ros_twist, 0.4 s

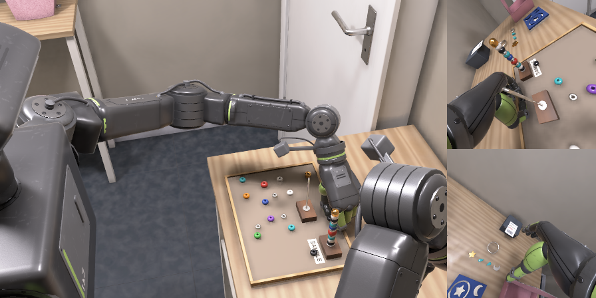R 573 -194 305, 0 0 -100, 100 0 0, 96, tips 15 -12 123, 21 106 124, 4 106 125, -13 107 122, -28 104 102. L 570 153 8, 0 0 -100, -17 99 0, 2, tips 18 -32 106, 19 -55 108, 7 -43 70, -10 -40 62, -21 -39 56. Base. Camera 271 -486 853, 9 73 -67, 98 -17 -5

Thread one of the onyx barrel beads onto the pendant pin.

right_twist: {linear: {x: 0.001, y: 0.000, z: -0.001}, angular: {x: 0.00, y: 0.00, z: 0.00}}
right_gripper: {position: 0.096}
right_thumb: {thumb_x: 0.000, thumb_y: 0.000, thumb_z: 0.000}
right_index: {index_x: 0.000, index_y: 0.000, index_z: 0.000}
right_middle: {middle_x: 0.000, middle_y: 0.000, middle_z: 0.000}
right_ring: {ring_x: 0.000, ring_y: 0.000, ring_z: 0.000}
right_little: {little_x: 0.000, little_y: 0.000, little_z: 0.000}
left_twist: {linear: {x: 0.001, y: -0.002, z: 0.082}, angular: {x: -0.01, y: -0.01, z: 0.23}}
left_gripper: {position: 0.000}
left_thumb: {thumb_x: 0.000, thumb_y: 0.000, thumb_z: 0.000}
left_index: {index_x: 0.001, index_y: 0.003, index_z: -0.001}
left_middle: {middle_x: 0.000, middle_y: 0.000, middle_z: -0.008}
left_ring: {ring_x: 0.000, ring_y: 0.000, ring_z: -0.007}
left_little: {little_x: -0.001, little_y: -0.001, little_z: -0.007}
cmd_vel: {linear: {x: 0.000, y: 0.000}, angular: {z: 0.000}}
